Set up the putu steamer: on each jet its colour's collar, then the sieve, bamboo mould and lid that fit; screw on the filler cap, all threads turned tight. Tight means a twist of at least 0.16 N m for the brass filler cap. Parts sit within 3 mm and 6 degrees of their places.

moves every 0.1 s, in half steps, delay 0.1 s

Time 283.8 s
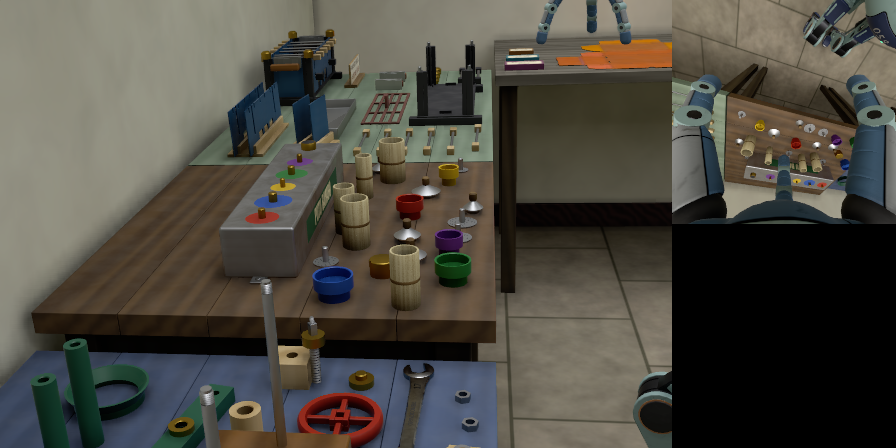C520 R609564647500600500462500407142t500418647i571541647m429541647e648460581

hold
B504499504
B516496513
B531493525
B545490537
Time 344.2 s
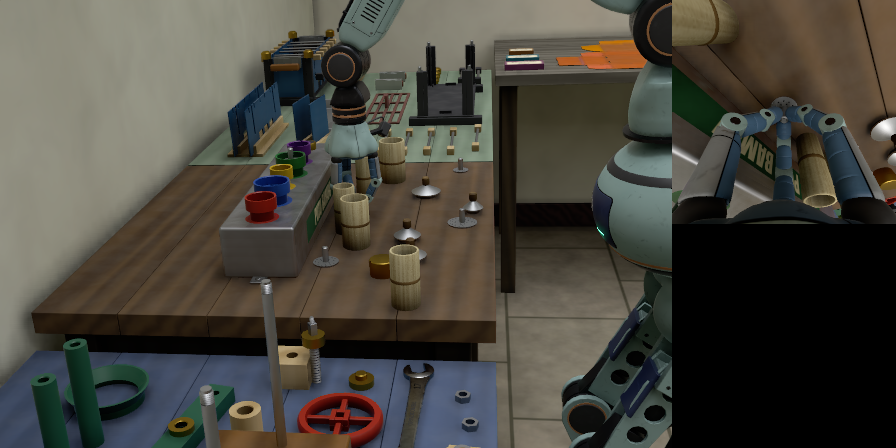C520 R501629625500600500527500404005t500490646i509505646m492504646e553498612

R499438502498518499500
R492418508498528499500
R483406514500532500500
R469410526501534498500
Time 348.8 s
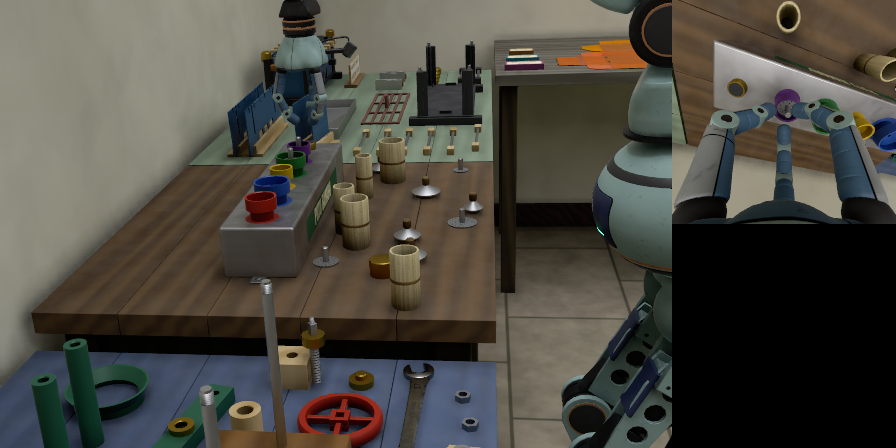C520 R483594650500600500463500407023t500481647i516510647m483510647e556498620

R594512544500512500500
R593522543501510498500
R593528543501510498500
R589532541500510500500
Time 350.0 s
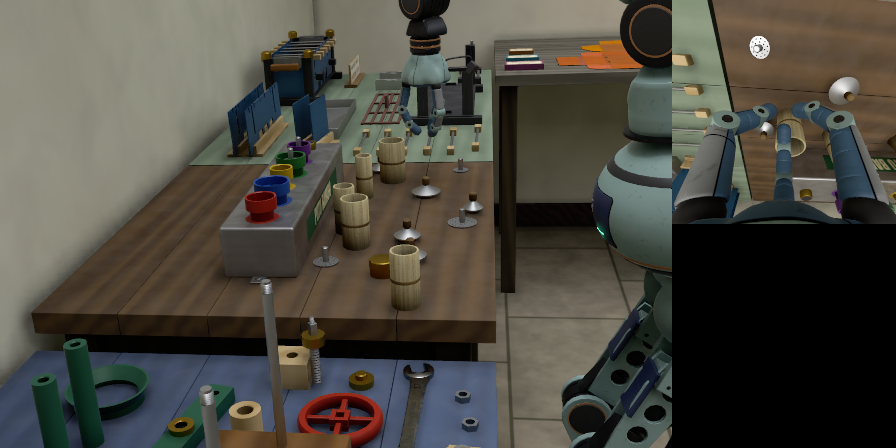C520 R542612678499600500441499419021t500482647i516510647m484509647e579483634

R571532533501508498500
R550526524501506498500
R531520514
R515514506
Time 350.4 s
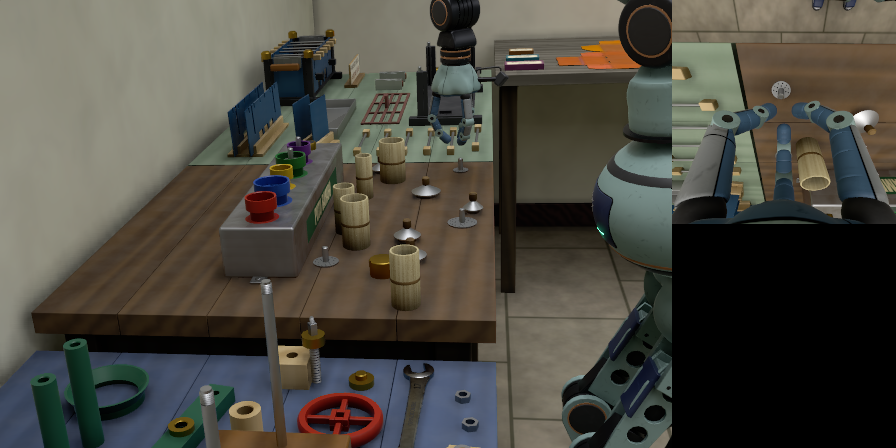C520 R556619684500600500437500422021t500482647i517510647m484509647e583485641

R505508502500500500500
R502504501
hold
hold
R500510500
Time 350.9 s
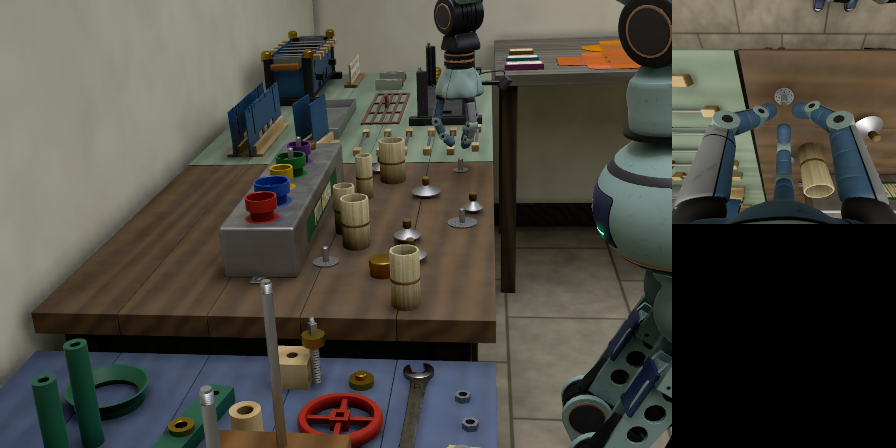C520 R557620685500600500437500422021t500482647i516510647m484509647e583486642

R500522500
R498536499
R498542499
R500534500
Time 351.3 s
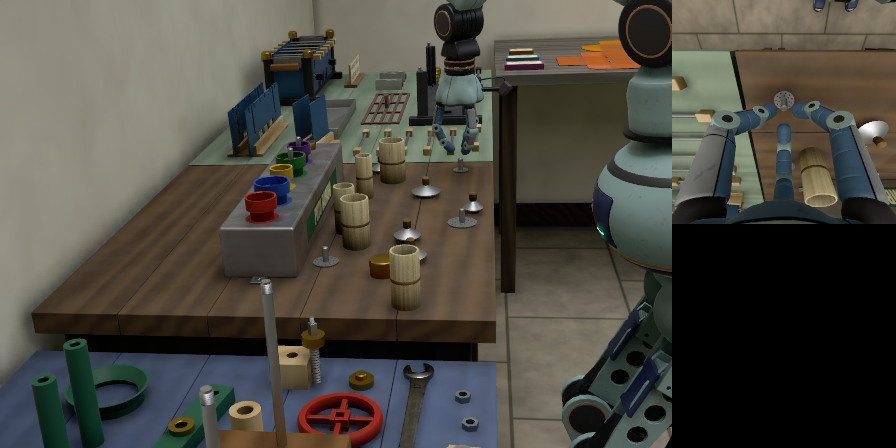C520 R557624685500600500437500422021t500482647i516510647m484509647e581489644

R500520500
R500508500
hold
hold
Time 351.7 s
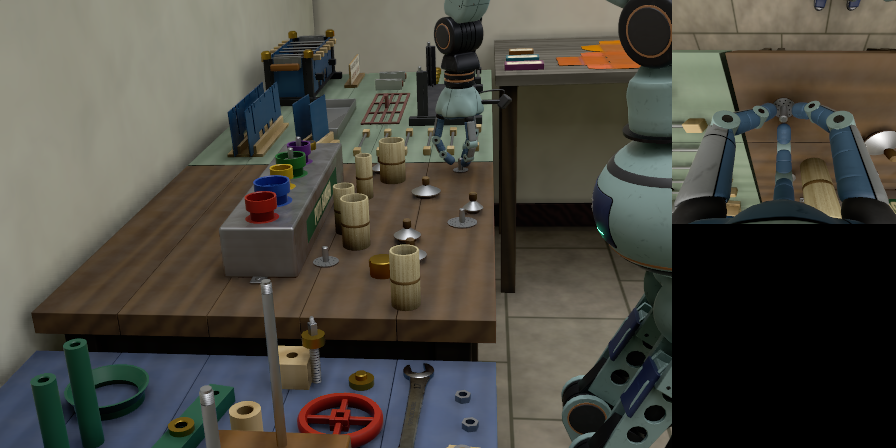C520 R557630685500600500437500422021t500482647i516510647m484509647e580492647

Rt500505500i495497500m505497500
hold
Rt500506500m505497500
Rt500506500i495497500m505497500
Rt500505500i495497500m505497500
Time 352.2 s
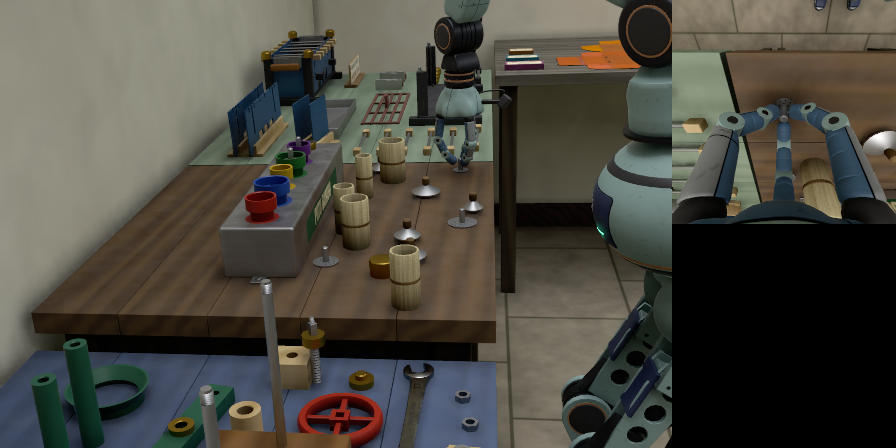C520 R557630685500600500437500422012t500487647i512507647m488507647e580492647

Rt500506500i495497500m505497500
Rt500504498i495497497m505497497
Rt500509494i489494492m512493492
R500502500t500514491i483490487m518490487
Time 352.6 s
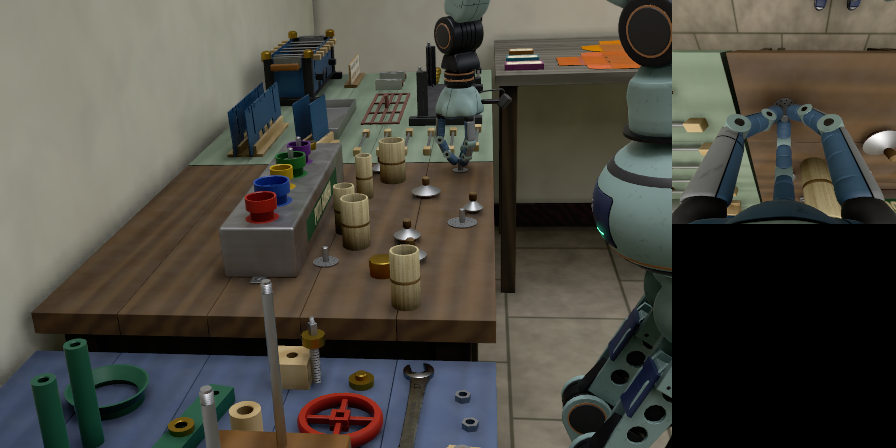C520 R557629685500600500437500422007t500490648i510506648m490505648e580492646

Ri482490488m518490487
R498494499
R497480497i483490489
R486462487
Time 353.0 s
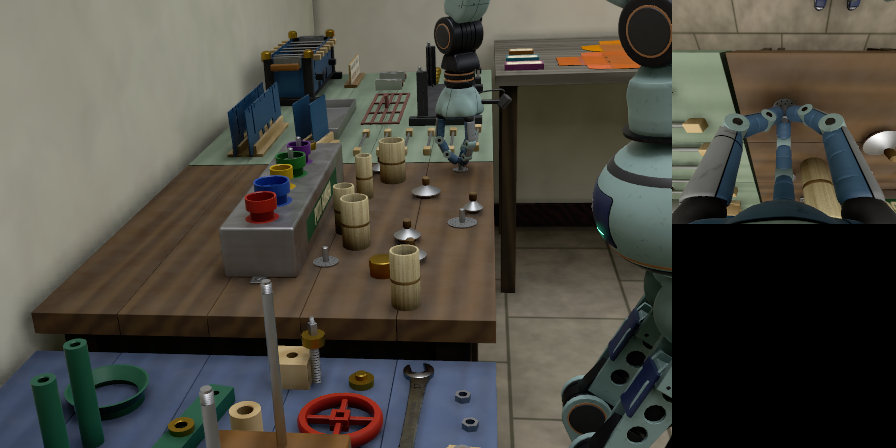C520 R557629685500600500437500422004t500491646i510506646m491505646e580492646

R468446473
R448442455
R434446442
R424452434
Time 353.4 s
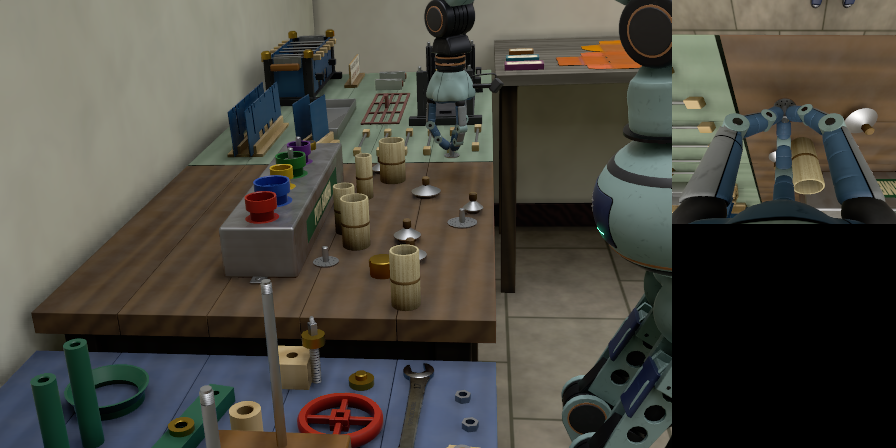C520 R550619679500600500437500422004t500491646i510505646m491505646e580485638

R419458431
R417466431
R417470431
R418472429
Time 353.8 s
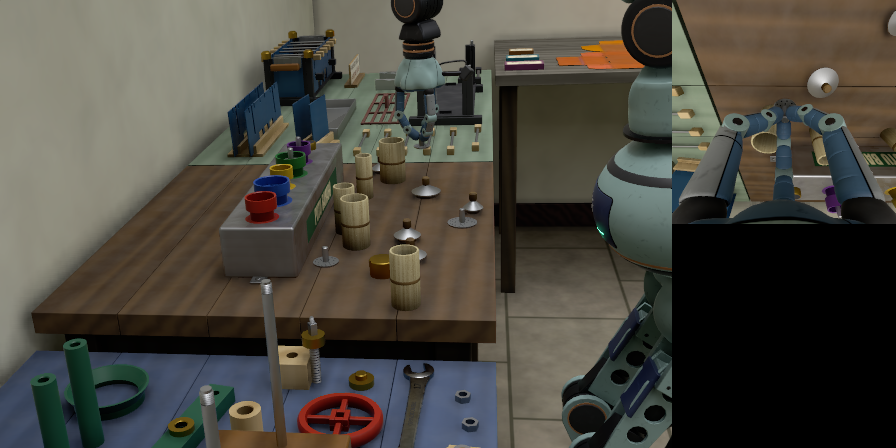C520 R534610665500600501437501422004t500491646i510505646m491505646e577481627

R418472429
R417472431
R417474431
R415474430
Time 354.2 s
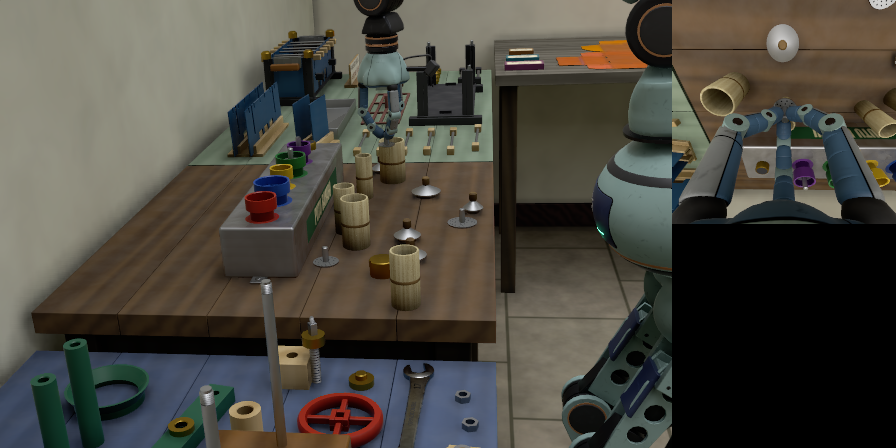C520 R516603649500600500437501422004t500491646i510505646m491505646e572481619

R417474431
R416472428
R418476429
R416478428
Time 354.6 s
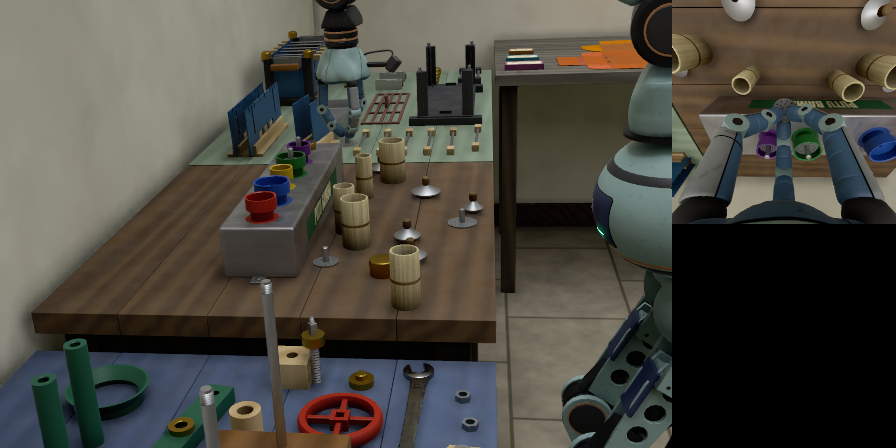C520 R498598634500600500437501422004t500491646i510505646m491505646e565485612

R415480430
R417484431
R425494436
R445502452
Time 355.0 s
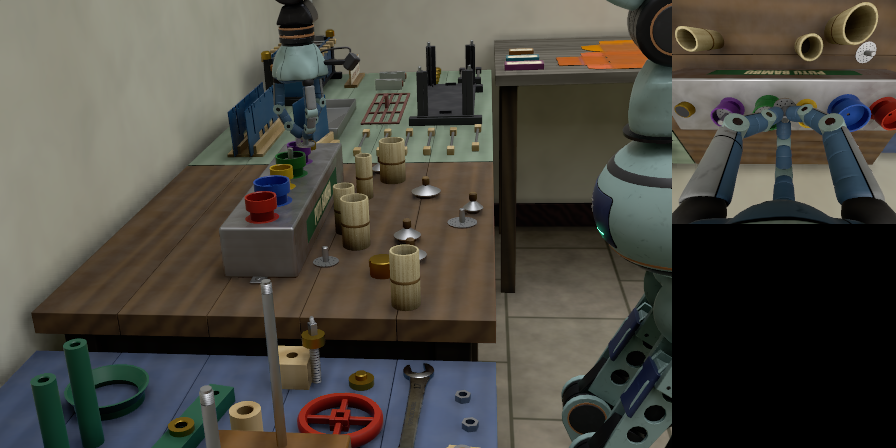C520 R480593618501600500437501422004t500491646i510505646m491505646e557492605

R466510472
R483512488
R493510495
hold
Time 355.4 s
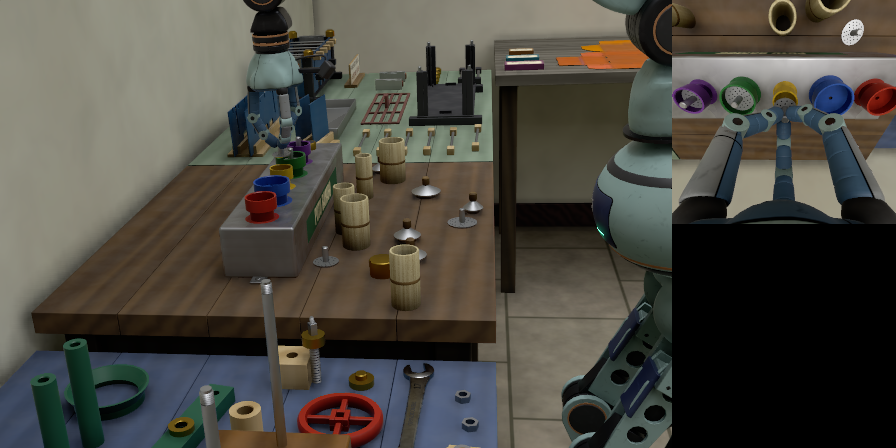C520 R471595611501600500437500422004t500491646i510505646m491505646e551499602

hold
hold
R499510502
R499520502
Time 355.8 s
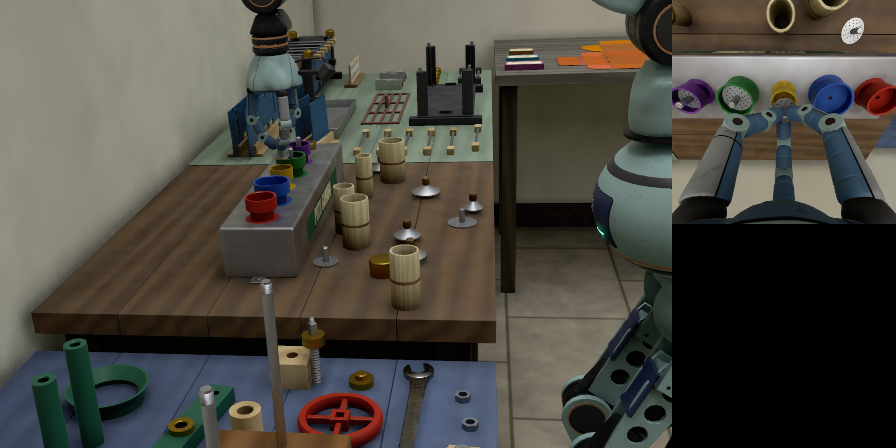C520 R471595610500600500437500422004t500491646i510505646m491505646e551499602

R501524503
R502522501
R500520500
R500518500
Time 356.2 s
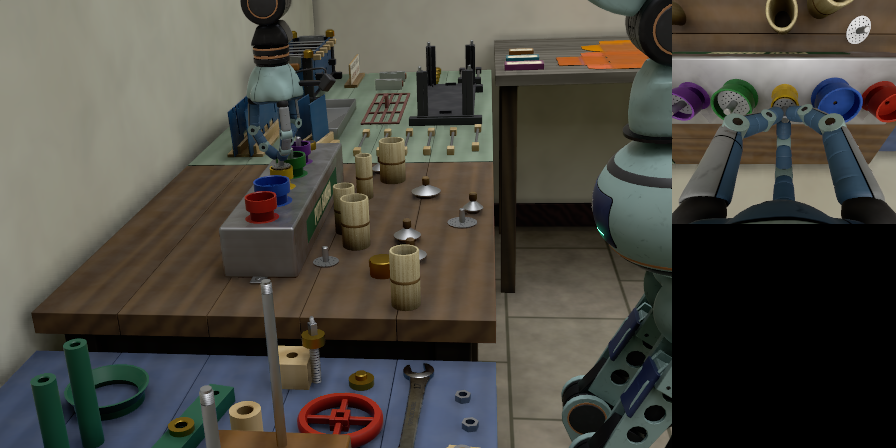C520 R471600611500600500437500422004t500491646i510505646m491505646e550501603

R500516500
R500514500
R500510500
hold
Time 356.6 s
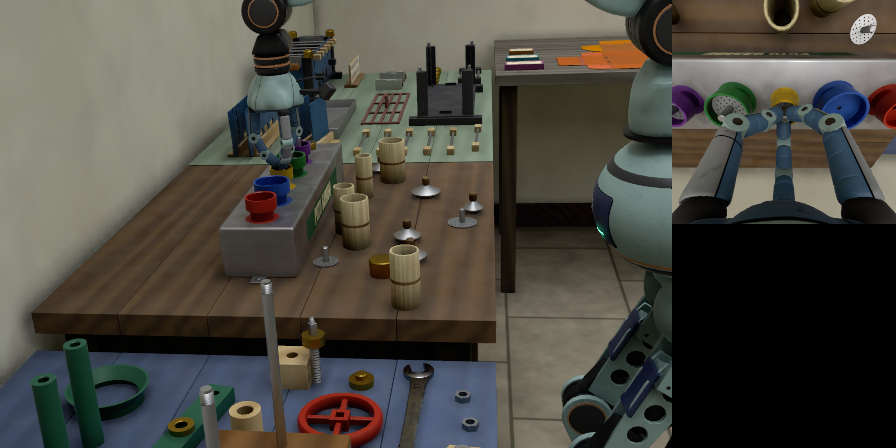C520 R471603611500600500437500422004t500491646i510505646m491505646e549502603

hold
Rt500507496i491495495m509495495
Rt500499500i499500500m501500500
Rt500498500i502501500m498501500
Rt500496500i504502500m497502500
Rt500492500i506504500m494504500
Ri506504500m493504500
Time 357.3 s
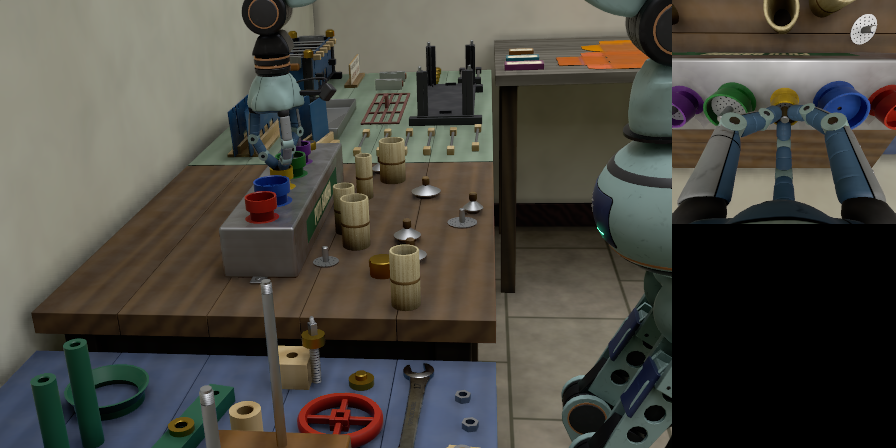C520 R471604611500600500437500422011t500487646i512507646m489506647e549502603

Rt500494500i504502500m495503500
Rt500494501m496502500
R500494500i503501501
R502484501t500496502m497502501
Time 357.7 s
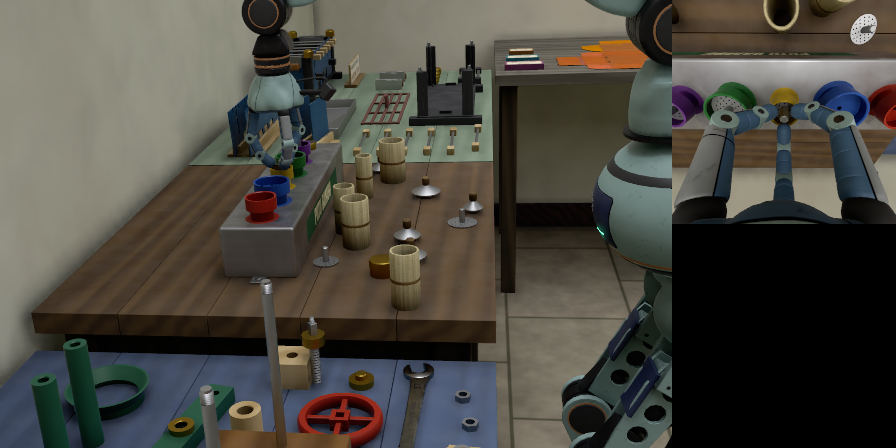C520 R471603611500600500437500422021t500481646i516509646m484509646e549502603

R513468499t500501499i498499499m502499499
R533454499500504500500t500506498i493496497m508496497
R560458498500506500500t500503499i497499499m503499499
R584476498500506500500t500505499i494497498m505497498
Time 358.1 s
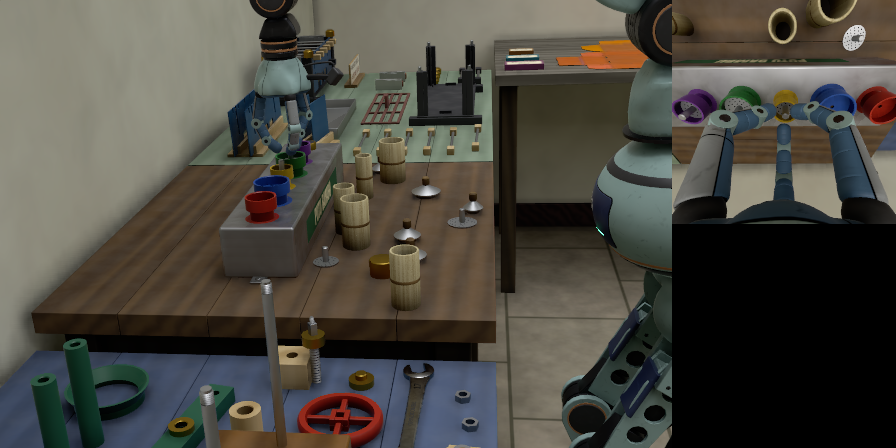C520 R476596611500600500436500423017t500483645i514508645m487508645e553497603

R599496498500506500500t500498501i503502502m496502502
R601512499498506499500t500498501
R601522499499506497500m496502502
R600530496501506498500
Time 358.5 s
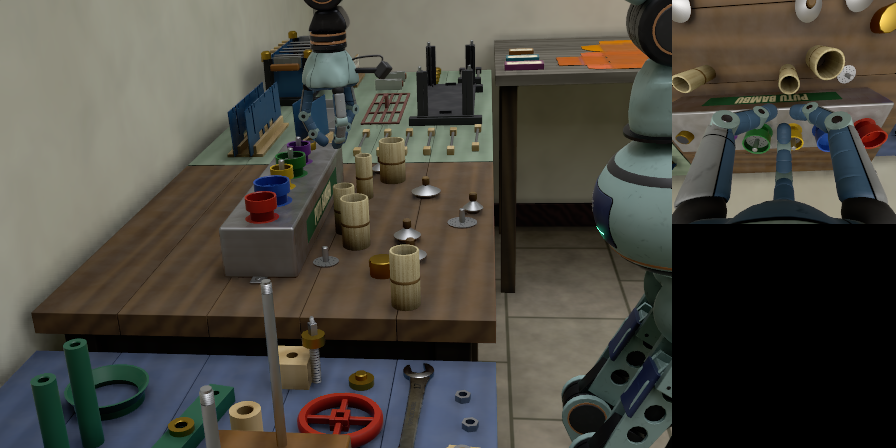C520 R497596610499600499432499426019t500482646i515509646m485509646e566483602

R598532495501506498500
R599534498499506497500
R597536499499506497500
R597538497500506500500
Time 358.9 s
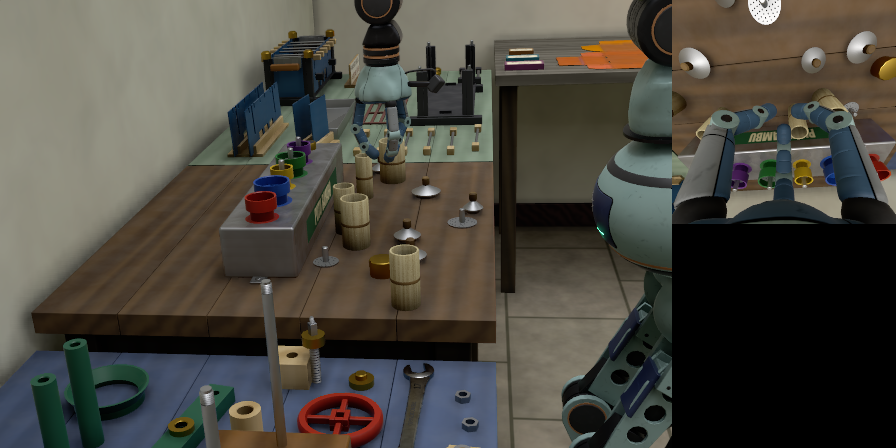C520 R518603610500600499429499430021t500482646i516509647m484509647e575476602

R596540496500506500500
R593542497501506498500
R584544498501506498500
R566542499500506500500
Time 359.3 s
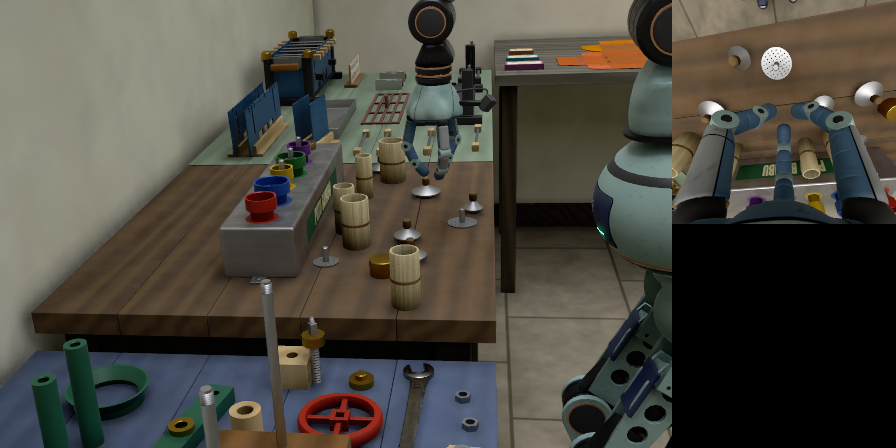C520 R539612609500600500426500433021t500482646i516509647m484509647e579473602

R548536499
R527526499
R512516499
R503508499
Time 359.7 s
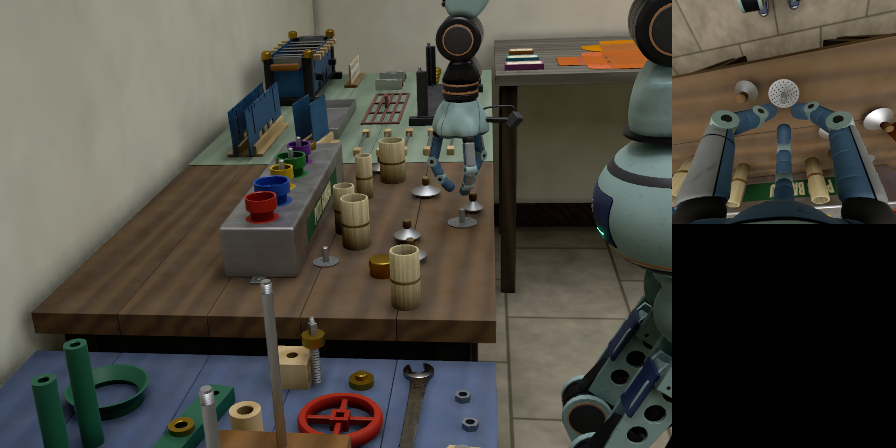C520 R548619609499600500424499435021t500482646i516509647m484509647e577474603

R500504500
hold
hold
hold
R500510500
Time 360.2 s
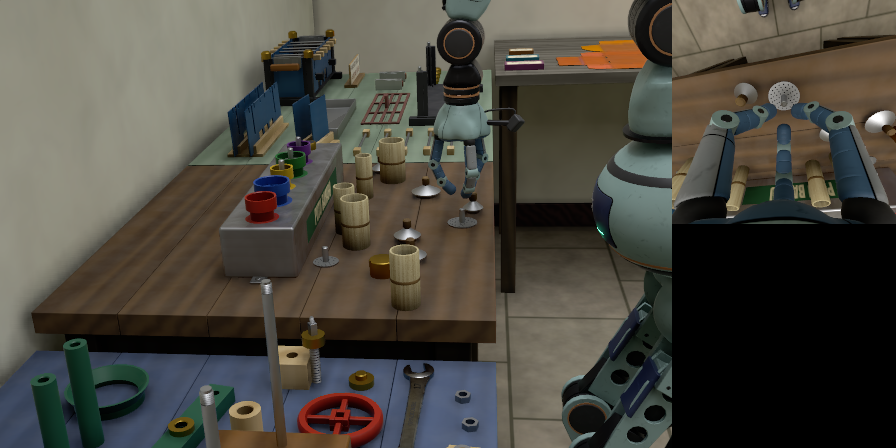C520 R548620609500600500424500434021t500482646i516509647m484509647e576475604

R500522500
R500536500
R499544502
R500536500
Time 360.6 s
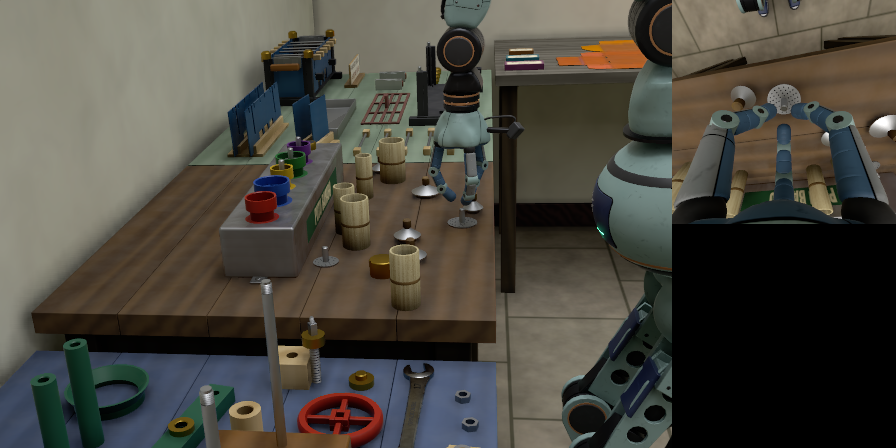C520 R548624609500600500424500434021t500482646i516509647m484509647e572478604

R500520500
R500508500500500500500
hold
hold
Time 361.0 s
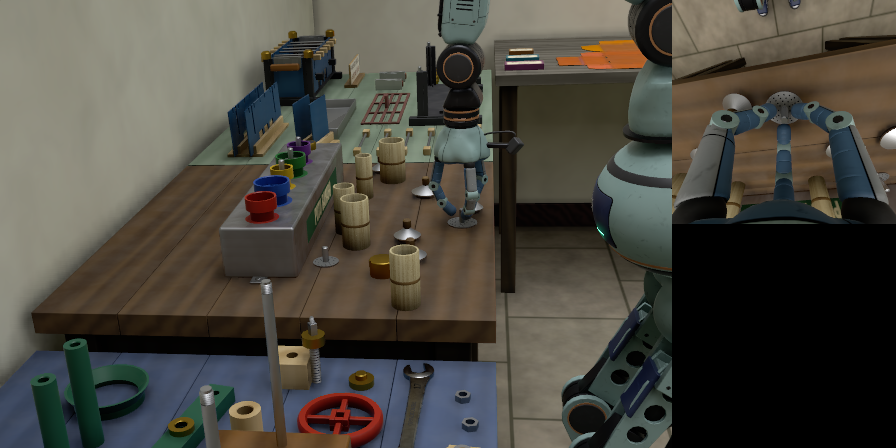C520 R548630609500600500424500435021t500482646i516509647m484509647e567482606

Rt500504500i496498500m504498500
hold
Rt500504500i496497500m504498500
Rt500504500i495497500m505497500
Rt500504500
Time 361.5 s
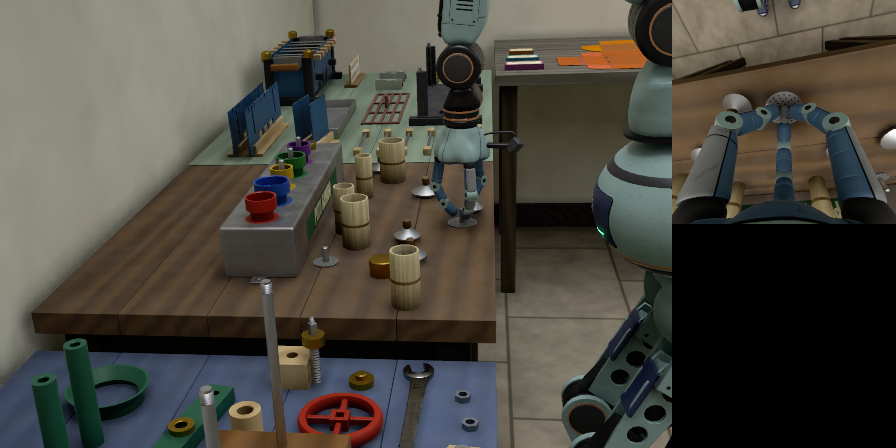C520 R548630609500600500424500435014t500485646i512507647m487507647e567482606

Rt500504500i495497500m505497500
Rt500504500i499500499m501500499
Rt500504498i493496496m507496496
Rt500509494i486492491m513492491
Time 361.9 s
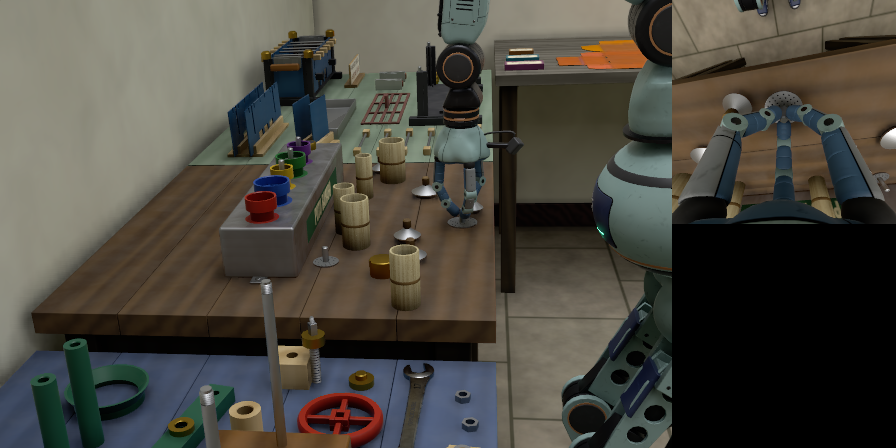C520 R548630609500600500424500435008t500489647i510506647m490506647e567482606

Rt500513492i481489487m519489487
R500498500i482490488m518490488
R498488499i483490489
R492474499m517491489
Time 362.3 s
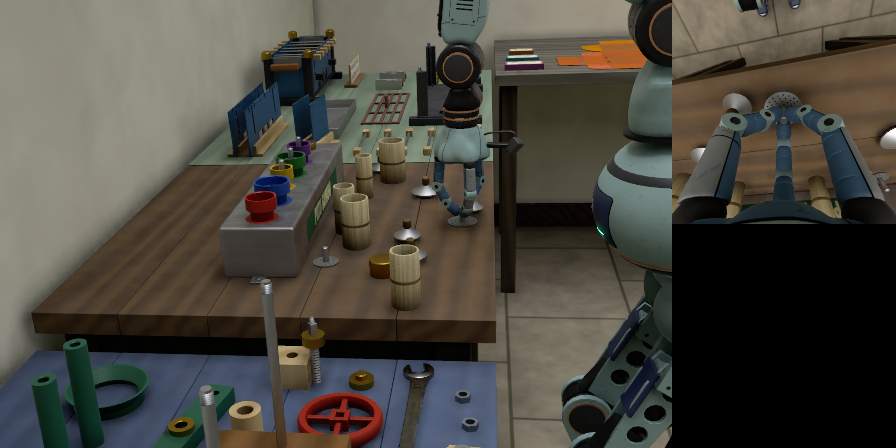C520 R548629609500600500424500435005t500490646i508505646m491505646e567482606

R475454493500504500500
R454440491500508500500
R434438486500512500500
R418444483500512500500
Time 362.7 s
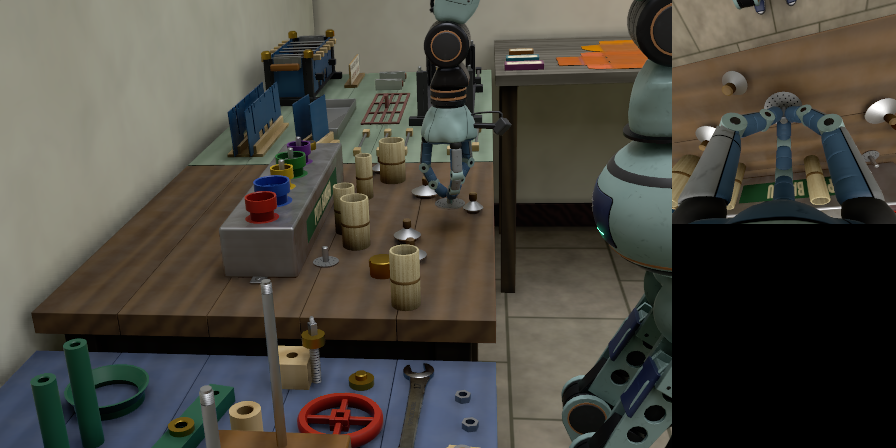C520 R541619608500600500422500438005t500490646i508505646m491505646e574477603

R406448480500512500500
R406454480500512500500
R403460481500512500500
R401462481500512500500
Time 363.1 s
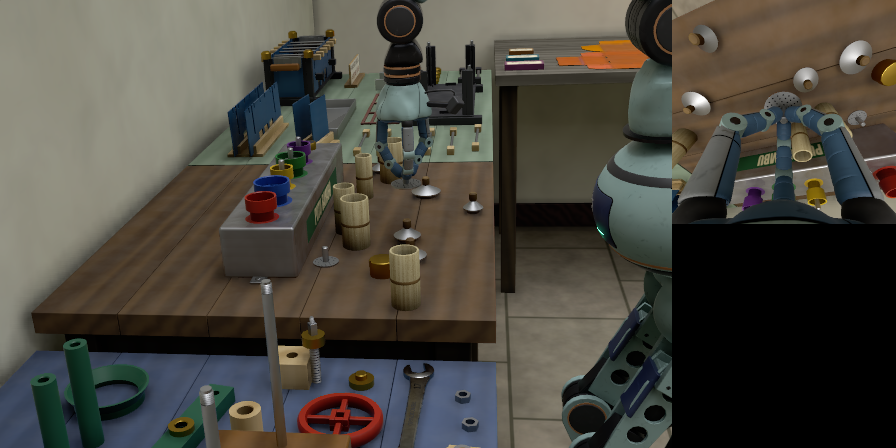C520 R521608603500600500416500445005t500490646i508505646m491505646e574476600

R400464480498512499500
R400466478499512502500
R400468480499512502500
R398468479499512502500
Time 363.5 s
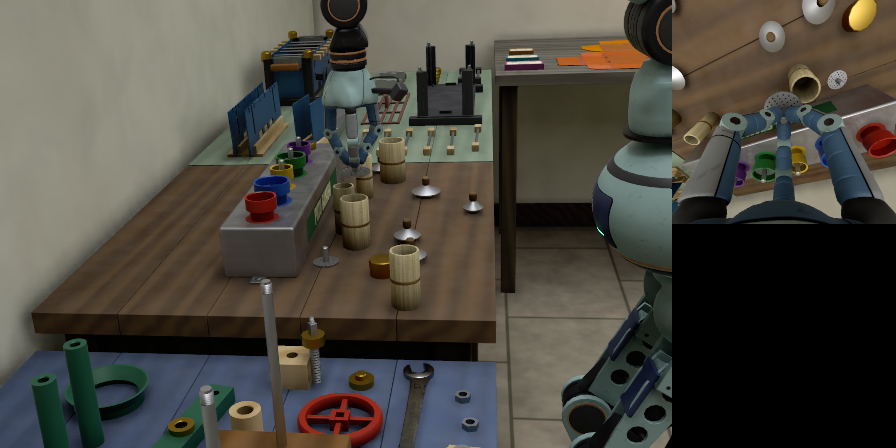C520 R499600599500600500412500453005t500490646i508505646m491505646e567481598

R400472480500512500500
R401476481500512500500
R410484482499512502500
R422492483501510503500
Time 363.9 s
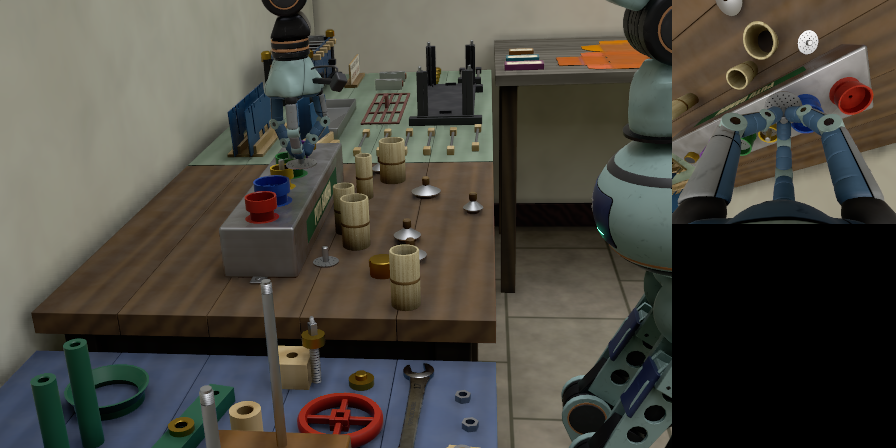C520 R478594594501600500408501461005t500490646i508505646m491505646e557491596

R448502488
R472508494
R489508500499500502500
R496504500
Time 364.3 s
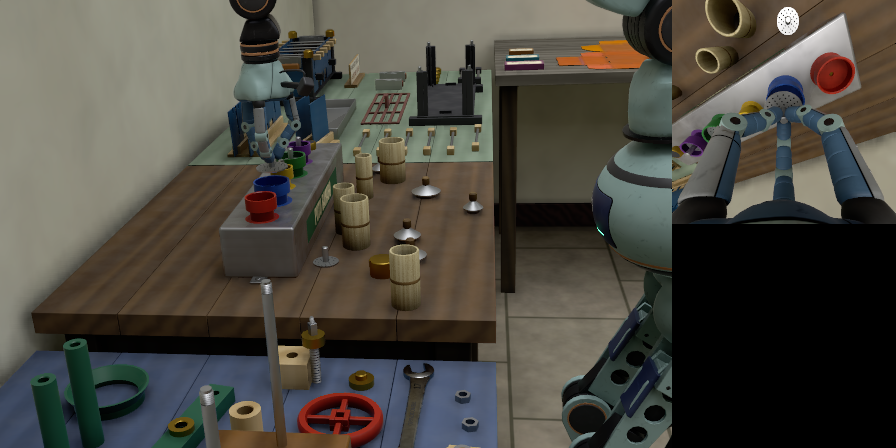C520 R468595592501600500407501464005t500490646i508505646m491505646e549501594

hold
hold
hold
R500512500
R501520498
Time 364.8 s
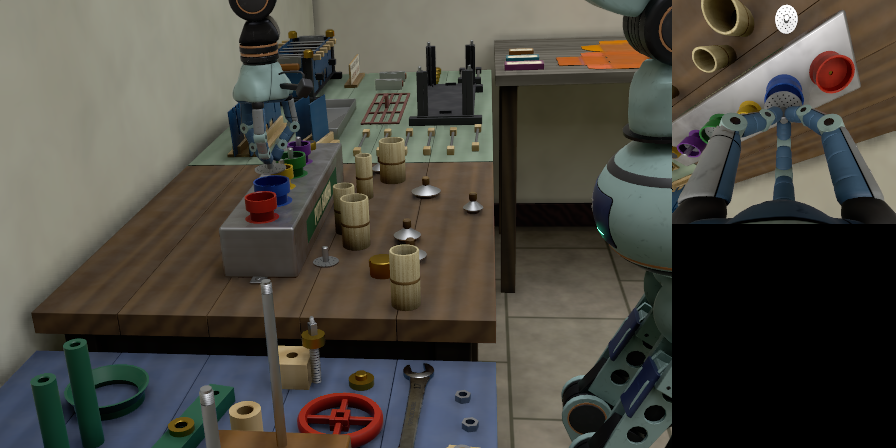C520 R468595592500600500407500464005t500490646i508505646m491505646e549501594

R501524498
R498522499
R500522500
R500518500
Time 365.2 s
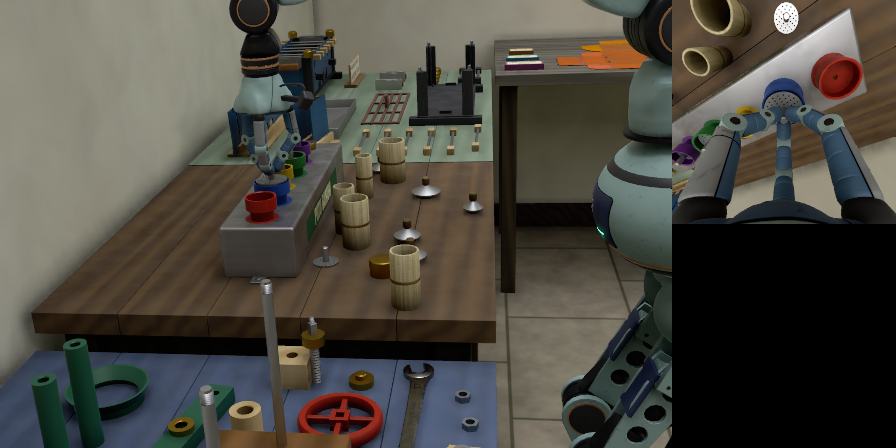C520 R468601592500600500407500464005t500490646i508505646m491505646e548503594

R500516500
R500514500
hold
R500502500
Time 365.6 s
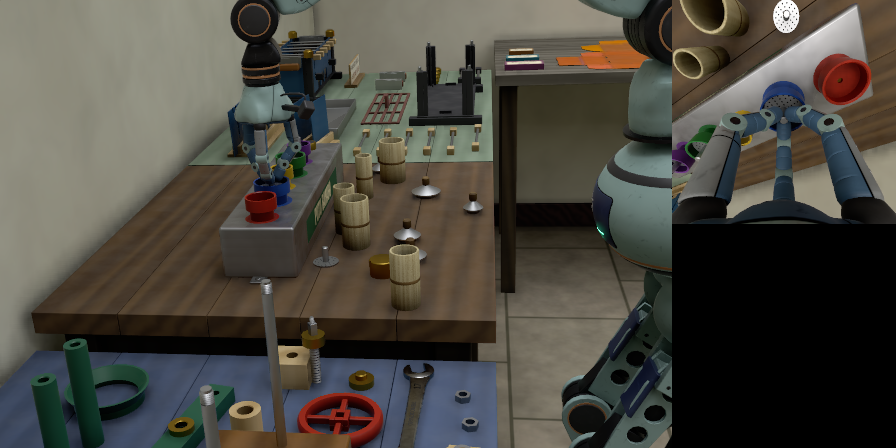C520 R468604592500600500407500464005t500490646i508505646m491505646e547504594

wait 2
Rt500506497i491495495m508495496
Rt500499500i499500500m501500500
Rt500498500i502501500m498501500
Rt500496500i504502500m497502500
Rt500494500i507504500m494503500
Rt500493500m494504500
Rt500496500m496503500
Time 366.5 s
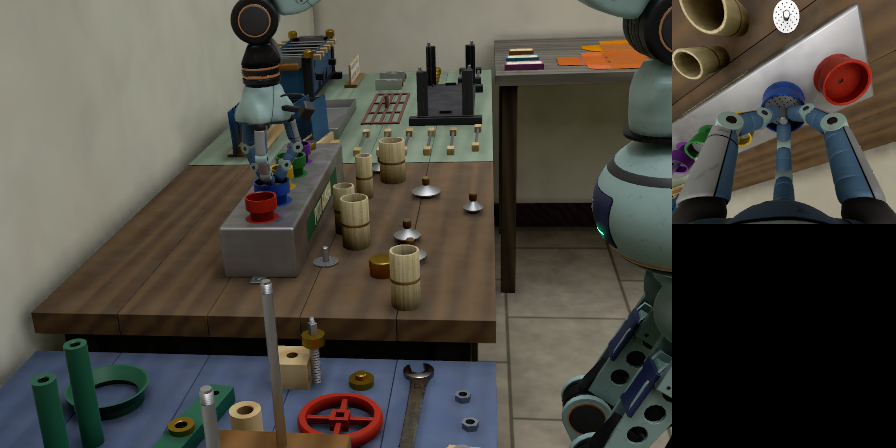C520 R468604592500600500407500464013t500485646i512507646m488507646e547504594

hold
R500492500t500500501
R500480500
R507466494499508502500
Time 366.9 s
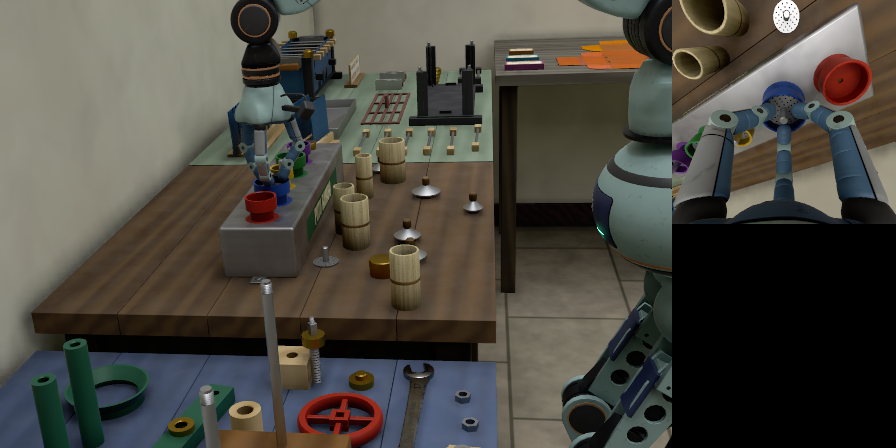C520 R468603592500600500407500464022t500481646i516509647m484510646e547504594

R518452484498520504500
R534462471500530504500
R549496458500536504500
R554528452499538506500
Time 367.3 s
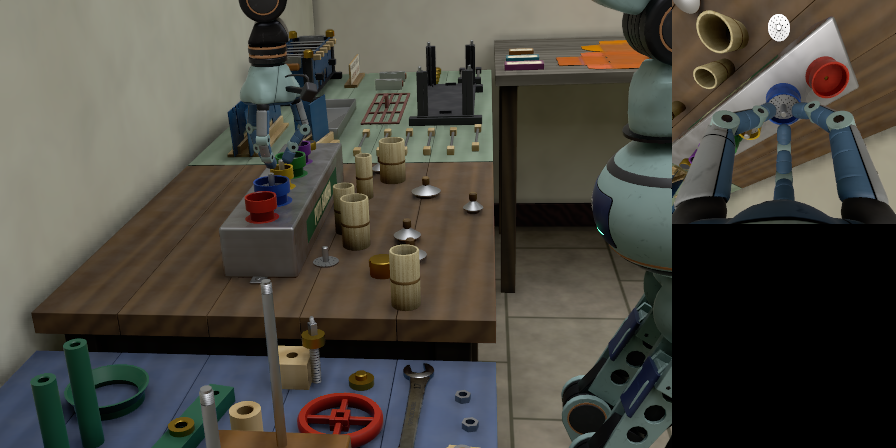C520 R472595588498600500403498477022t500481647i517509647m484510646e552496593

R554544452499538506500
R552552457499536506500
R542550464498532505500
R532540472498524504500
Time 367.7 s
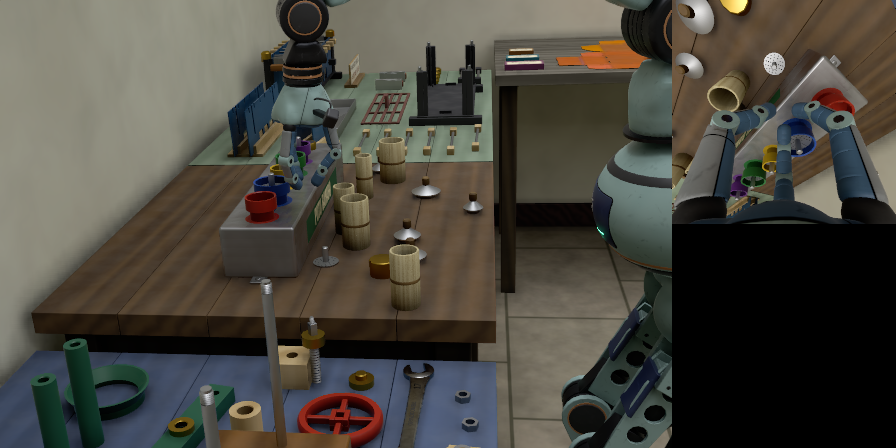C520 R483604579493600501400493505022t500481647i517509647m484510646e558490588

R521528481
R514518489
R507510494
hold
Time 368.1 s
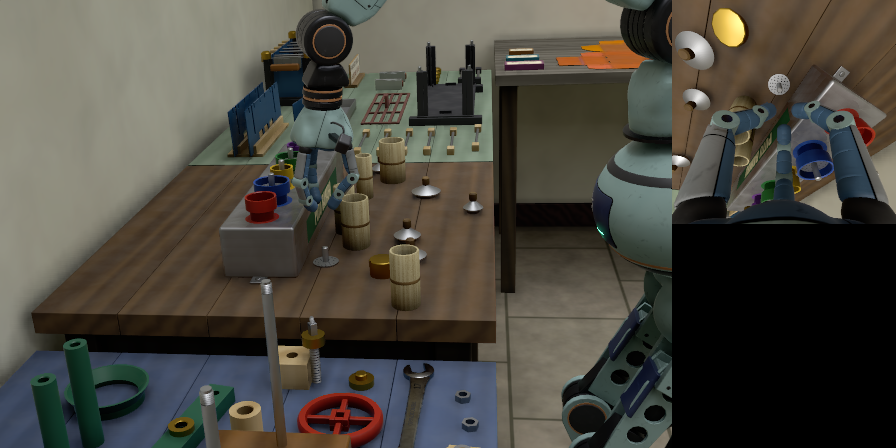C520 R488610574491600501402491516022t500481647i517509647m484510646e558490586

hold
hold
R500512500
R500526500
